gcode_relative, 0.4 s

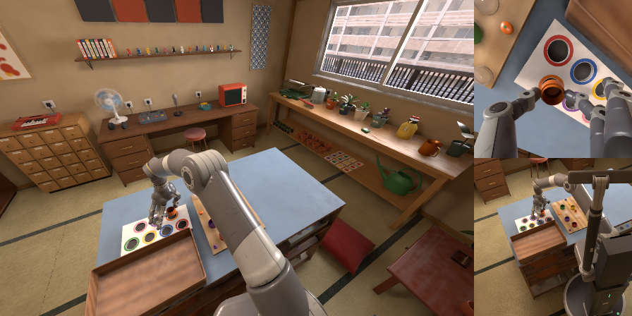R 643 342 88, -3 1 -100, -71 70 3, 42, tips 0 -34 176, 30 99 175, 0 31 178, -30 99 175. Base. Camera 25 136 854, 77 -20 -61, -25 -97 0

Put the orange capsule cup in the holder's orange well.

G91 G1 X4.5 Y9.6 Z-17.3 A0.1 B-0.1 C-0.5 S26.8
